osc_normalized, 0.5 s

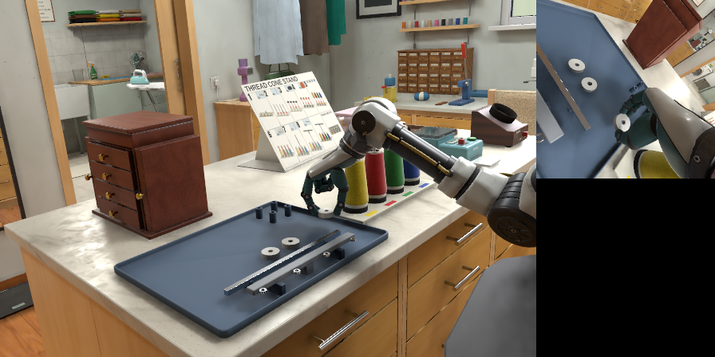R 534 -370 48, 0 0 -100, 96 27 0, 30, tips 15 24 124, 23 68 126, 6 69 126, -10 40 62, -21 39 56. Base. Camera 65 473 416, 56 -77 -29, -82 -57 -7

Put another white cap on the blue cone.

[-0.013, -0.102, 0.660, -0.001, -0.002, -0.043, 0.69, 0.000, 0.000, 0.000, 0.002, -0.007, -0.001, 0.000, 0.000, 0.000, 0.001, 0.005, -0.022, -0.005, 0.005, -0.022, 0.000, 0.000, 0.000]
